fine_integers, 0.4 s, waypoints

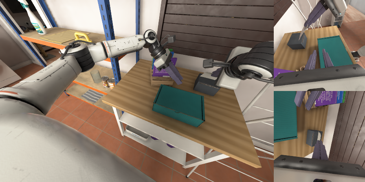R 636 -128 189, 78 -2 -63, 63 -1 78, 0. L 588 12 136, 3 -74 -67, -100 -4 0, 27. Base. Camera 142 37 448, 62 32 -72, 46 -89 0
63582,-12783,18920,16973,16653,7903,0,58782,1230,13631,17657,-16969,7814,2703,0,0,0

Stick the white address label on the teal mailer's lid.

54163,-8645,18935,16811,17061,7757,38,58792,1232,13608,17666,-16969,7814,2703,7,0,0
